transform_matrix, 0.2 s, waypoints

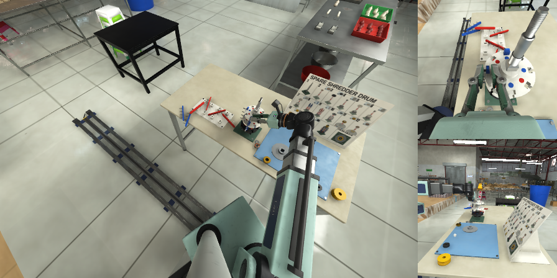R 442 493 190, -33 80 -50, 92 39 0, 16. Base. Camera -10 226 783, 26 42 -87, 85 -53 0
matrix: -0.196 0.923 -0.332 0.442 0.461 0.386 0.799 0.493 0.865 0.004 -0.501 0.190; gripper: 0.016
base: 0.000 0.000 0.000

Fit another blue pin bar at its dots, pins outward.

matrix: -0.207 0.916 -0.344 0.443 0.468 0.402 0.787 0.481 0.859 0.001 -0.512 0.202; gripper: 0.022
